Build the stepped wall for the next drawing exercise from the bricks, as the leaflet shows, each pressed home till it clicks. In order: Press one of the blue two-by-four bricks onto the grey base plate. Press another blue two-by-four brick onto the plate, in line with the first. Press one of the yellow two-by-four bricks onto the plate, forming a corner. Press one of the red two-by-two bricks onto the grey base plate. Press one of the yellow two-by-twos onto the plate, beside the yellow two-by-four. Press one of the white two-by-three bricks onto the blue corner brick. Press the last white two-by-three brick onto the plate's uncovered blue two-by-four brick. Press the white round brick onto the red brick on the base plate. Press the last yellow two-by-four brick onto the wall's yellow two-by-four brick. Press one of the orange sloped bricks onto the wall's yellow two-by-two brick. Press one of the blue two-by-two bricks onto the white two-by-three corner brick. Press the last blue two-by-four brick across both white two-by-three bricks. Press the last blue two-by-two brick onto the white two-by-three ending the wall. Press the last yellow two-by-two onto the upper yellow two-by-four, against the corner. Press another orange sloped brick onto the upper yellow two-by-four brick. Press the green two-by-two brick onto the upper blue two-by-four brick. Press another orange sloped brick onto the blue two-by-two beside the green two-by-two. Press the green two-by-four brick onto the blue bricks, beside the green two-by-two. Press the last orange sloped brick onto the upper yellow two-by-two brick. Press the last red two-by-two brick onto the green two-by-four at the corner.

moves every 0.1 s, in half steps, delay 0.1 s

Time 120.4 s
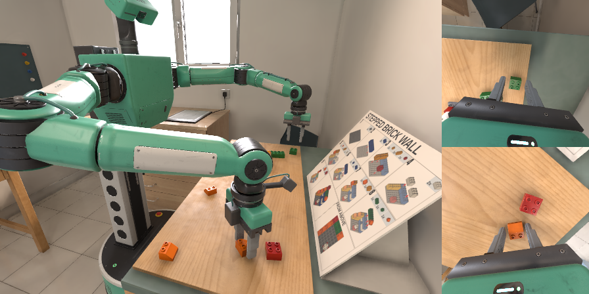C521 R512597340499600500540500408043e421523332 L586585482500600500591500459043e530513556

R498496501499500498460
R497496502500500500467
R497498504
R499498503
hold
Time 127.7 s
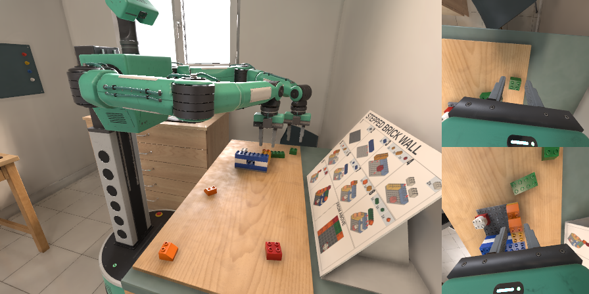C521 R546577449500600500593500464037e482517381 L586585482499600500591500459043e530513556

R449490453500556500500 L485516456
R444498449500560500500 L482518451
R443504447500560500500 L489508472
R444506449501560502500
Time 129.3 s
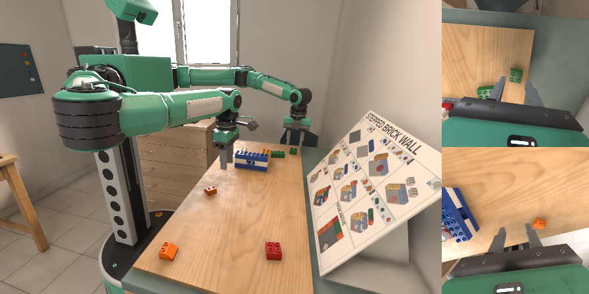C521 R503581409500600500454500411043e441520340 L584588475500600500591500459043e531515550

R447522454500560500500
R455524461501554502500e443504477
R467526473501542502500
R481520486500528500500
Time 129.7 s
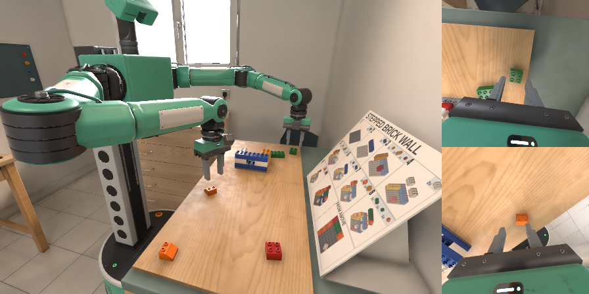C521 R492586398500600501419500442043e425522333 L584588475500600500591500459043e531515550

R491510496
R497500499
hold
hold
hold
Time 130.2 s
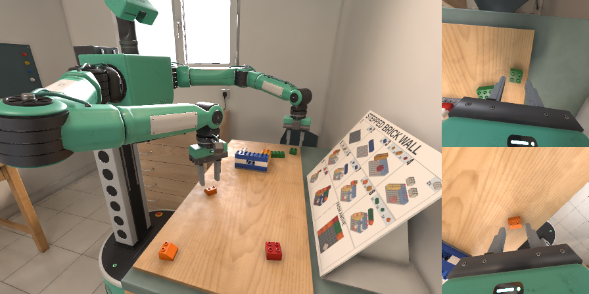C521 R490588397500600500414500449043e424522333 L584588475500600500591500459043e531515550

hold
R500498504 L499498503
hold
L497498504
hold
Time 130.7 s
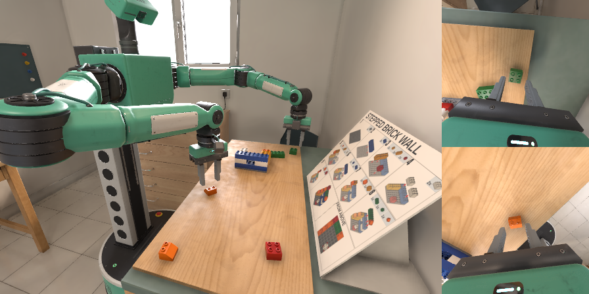C521 R490588397500600500414500448043e424522333 L584588475500600500591500459043e531515550

hold
L499508503499502498500
L500520504
L500532504500502500500
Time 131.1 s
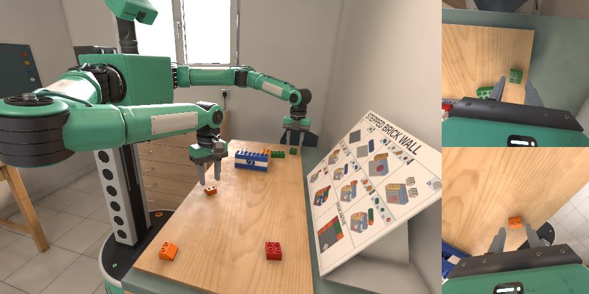C521 R490588397500600500414500448043e424522333 L584590475500600499591500458043e531516551

L499534503
L498526501e499512489
L499516503
L499504503
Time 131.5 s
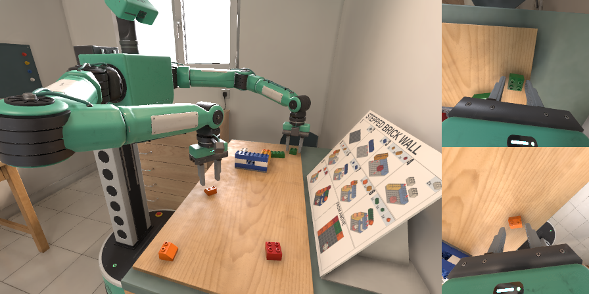C521 R490588397500600500414500448043e424522333 L584596475500600500591500458043e531518550

hold
hold
L498498501500500500460
L498498501500500500460
L497498502500500500460
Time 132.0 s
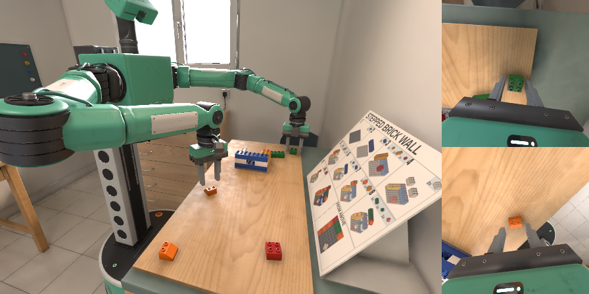C521 R490588397500600500414500448043e424522333 L584596475500600500591500458033e531519550

L497498502500500500490
L499498503500500500490
L499498503500500500490
hold
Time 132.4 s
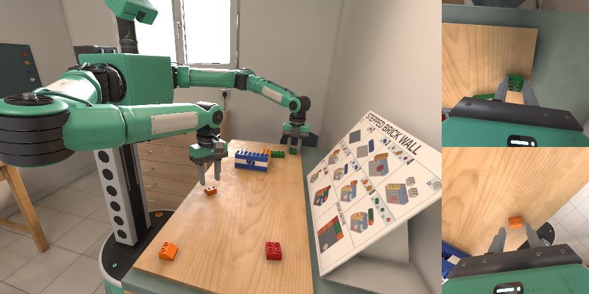C521 R490588397500600500414500448043e424522333 L584596476500600500591500458030e531519549

hold
L498498501
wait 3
L493470499
L483442494500498500500
L464424481499496498500
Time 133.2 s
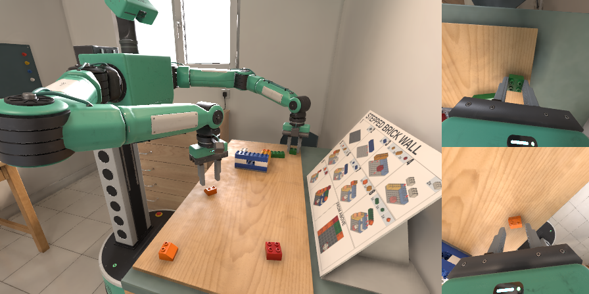C521 R490588397500600500414500448043e424522333 L584592475500600500591500458030e531516550

L444426469e500458500
L429434459500498500500e499460494
L419448454501496502500e498466485
L414462449
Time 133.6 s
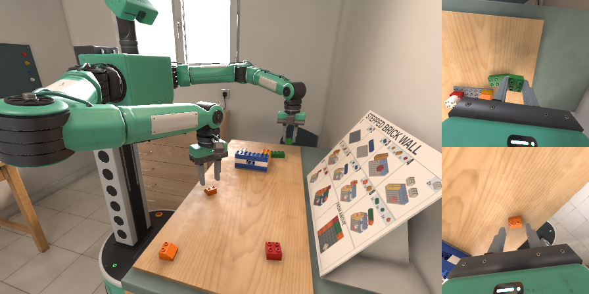C521 R490588397500600500414500448043e424522333 L572579468501600500592499460030e530508551

L412468449
L409476448498496501500
L409482448
L408490446500496500500e498488455
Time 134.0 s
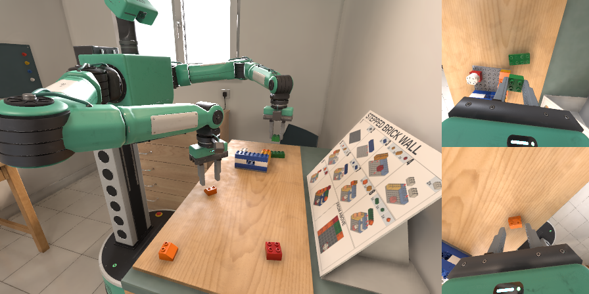C521 R490588397500600500414500448043e424522333 L553573457500600500593499463030e530504546

L408496446e497488449
L406502447501498502500e496494447
L413508450499496503500
L429516459
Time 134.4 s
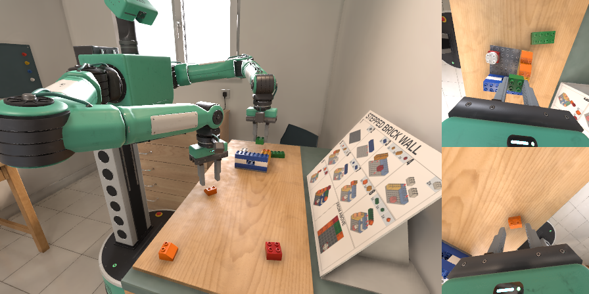C521 R490588397500600500414500448043e424522333 L535573445500600500593500464030e529502536

L450522473
L474520490
L490512499
L499504503
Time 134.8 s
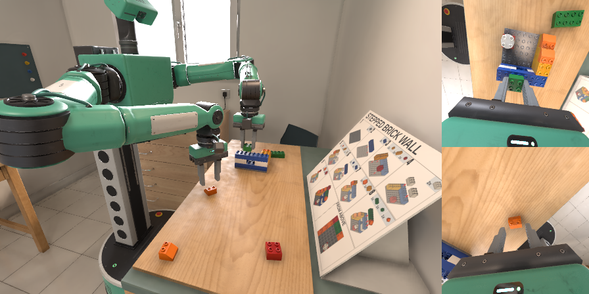C521 R490588397500600500414500448043e424522333 L526577440500600500594500465030e529505532

hold
hold
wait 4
L499502503499498498500
L501506502
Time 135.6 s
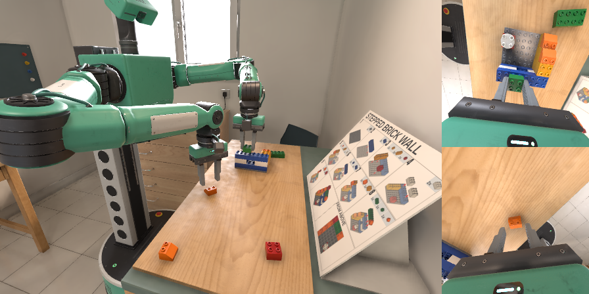C521 R490588397500600500414500448043e424522333 L526577440500600500594500465030e529505532

L501506502
L499504503
L497506504
R499500503 L497508504
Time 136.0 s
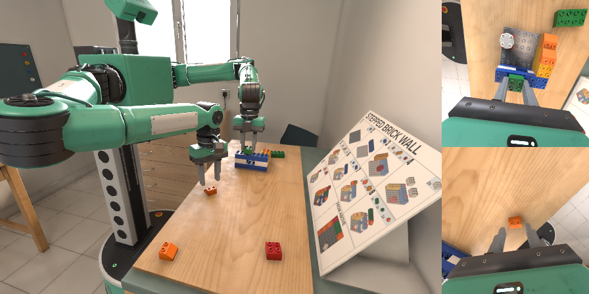C521 R490588397500600500414500448043e424522333 L526579440500600500594500466030e529506532

R498506501500502500500 L499510503
R498516501 L499516503
R498528501 L499518503
R501534502 L499518503
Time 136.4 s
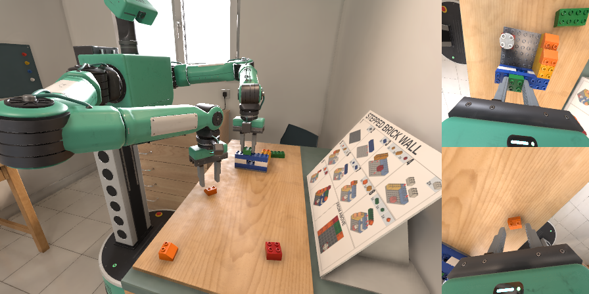C521 R490590397500600500414500449043e424523333 L526580440501600499594499466030e529507532

R501528502
R501516502500500500460
R501506502500500500460 L499508503
R499500503500500500460 L499502503
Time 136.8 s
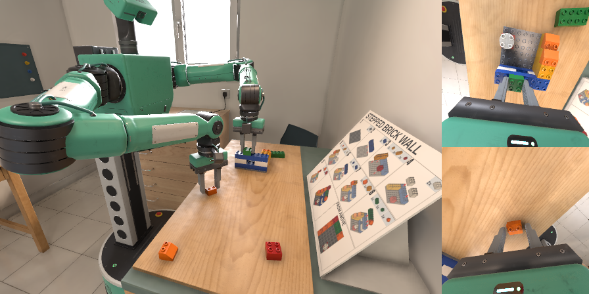C521 R490596397500600501414500449043e425526333 L526580440500600499594499466030e529507532

R499498503 L499500503
hold
R498496501500500500490
R498498501500500500490
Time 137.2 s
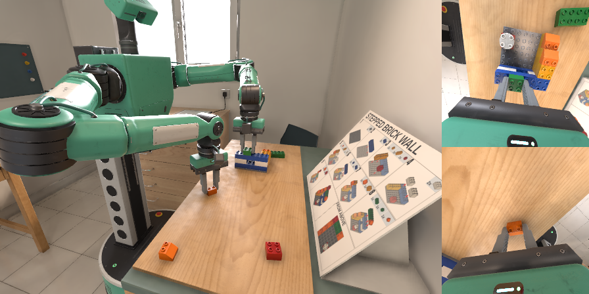C521 R490596397500600501414500449030e424526333 L526580440500600499594500466030e529507532

R499498503500500500490
hold
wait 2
L499500503500500500510
L499500503500500500507
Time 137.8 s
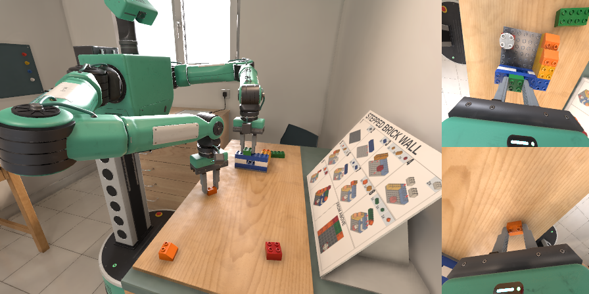C521 R490596397500600501414500449030e424526333 L526580440500600500594500466030e529507532

hold
hold
L497482502
L497456502e497472499
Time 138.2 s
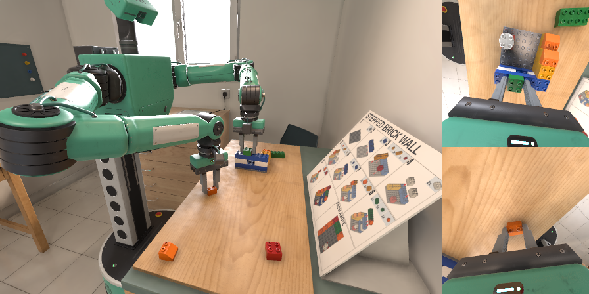C521 R490596397500600501414500449030e424526333 L526580440500600500594500466037e529507532

R502484508497496499500 L507442508500510500506
R509458520497486499500 L522446520500530500500
R523438542500474500500 L540466535500546500500
R538428564500468500500e569474525 L555486545500556500500
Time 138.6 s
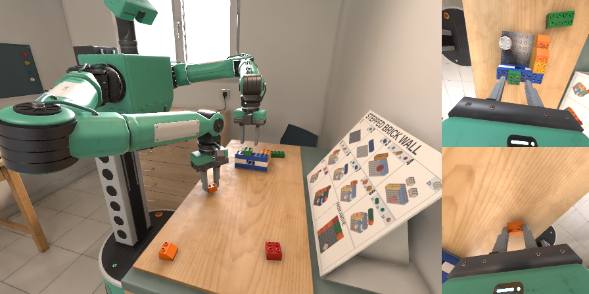C521 R492591400500600500417500444030e429524335 L529570442500600500589500453043e529501536

R547430579500464500500e588472538 L562502550500558500500
R551436586500464500500e596470549 L565512551500558500500
R553444590500464500500e595476555 L562518550500558500500
R553450592500464500500 L560522549500560500500
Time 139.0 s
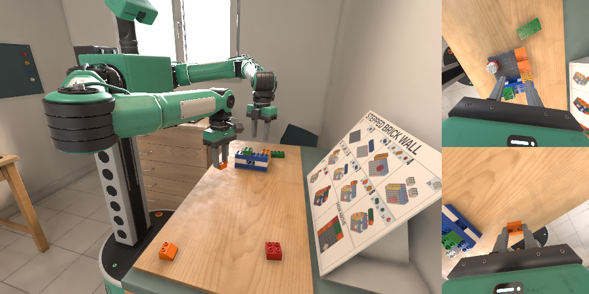C521 R502577416500600500434500425030e448518344 L542571452499600500562500422043e530504545

R555458595500462500500 L559526547499560498500
R557468599500462500500 L558534546499560498500
R551488586500468500500 L557538544501558497500
R536512565500474500500 L552544540502558499500
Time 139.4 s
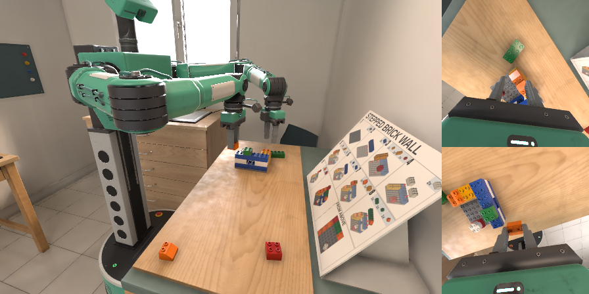C521 R514570435499600500457499410030e466515359 L555577461499600499524500403043e531509551

R521522537501482497500 L541546532500554500500
R508518514 L525544520499544498500e502524503
R498508501 L510530510499528498500
L502512503
